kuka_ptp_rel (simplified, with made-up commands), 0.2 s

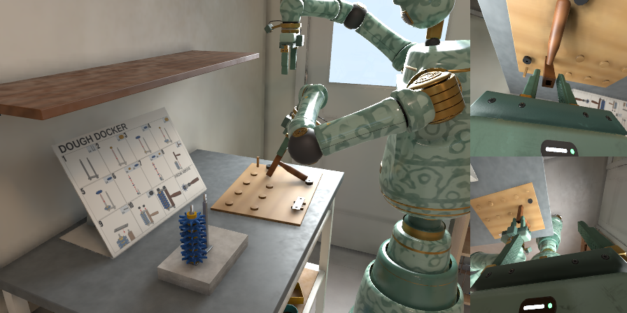R joints 134 23 -107 81 -95 116 -165, 495 -120 361, 0 0 -100, 0 -100 0, 110. L joints 71 18 -74 113 90 -130 128, 468 37 111, 43 1 -90, 0 100 1, 33. Torso joints 340. Base. Camera 179 1216 552, 34 -87 -36, -93 -36 -1

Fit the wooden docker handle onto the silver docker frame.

L: PTP_REL {A1 -0.68, A2 0.06, A3 0.13, A4 -0.58, A5 -1.31, A6 0.88, A7 -1.24}
